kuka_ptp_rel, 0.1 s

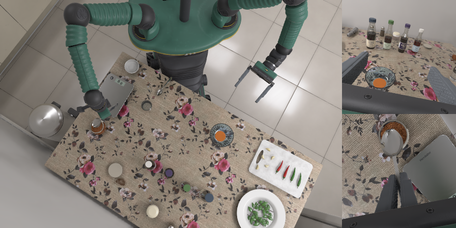R joints 80 51 63 105 123 -59 73, 422 -461 935, 2 -6 -100, -92 -40 0, 8. L joints 51 37 7 130 80 73 13, 451 229 1020, 63 -74 -26, -76 -64 -1, 110. Torso joints 653. Base. Camera 759 -187 2224, -21 4 -98, 16 99 0

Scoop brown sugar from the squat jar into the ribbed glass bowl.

R: PTP_REL {A1 -1.10, A2 2.89, A3 -0.07, A4 -6.11, A5 2.97, A6 -4.98, A7 -4.09}
R: GRIP(0.0)
